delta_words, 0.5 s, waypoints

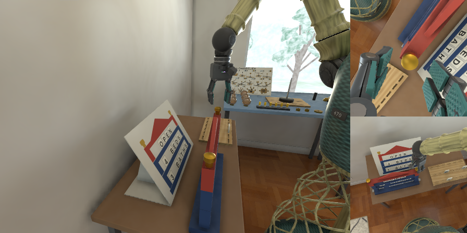R 185 212 690, 1 100 0, -100 1 -5, 59. Camera 515, -1 39 92, 100 2 0

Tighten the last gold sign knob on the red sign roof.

R right 70 up 61 away 4 tipright 1 open 47
